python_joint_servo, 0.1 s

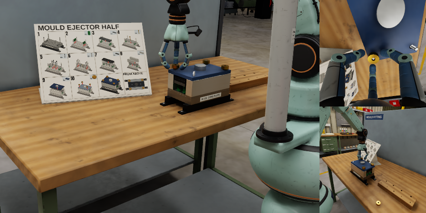R joints -11 19 107 -1 50 -124, 453 86 1048, -1 0 -100, -71 70 0, 42, tips 0 -29 146, 26 15 146, -25 14 146. Torso joints 318. Base. Camera -540 973 1380, 72 -60 -35, -63 -78 4
arm.servo_j([-0.188, 0.333, 1.872, -0.018, 0.870, -2.161])
arm.gripper.move(0.042)
arm.move_thumb(0.000, -0.029, 0.146)
arm.move_index(0.026, 0.015, 0.146)
arm.move_middle(-0.025, 0.014, 0.146)
torso.move(0.318)
base.move(0.000, 0.000, 0.000)

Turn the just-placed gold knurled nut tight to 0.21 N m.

arm.servo_j([-0.185, 0.332, 1.873, -0.011, 0.872, -2.683])
arm.gripper.move(0.043)
arm.move_thumb(0.000, -0.030, 0.146)
arm.move_middle(-0.026, 0.015, 0.146)
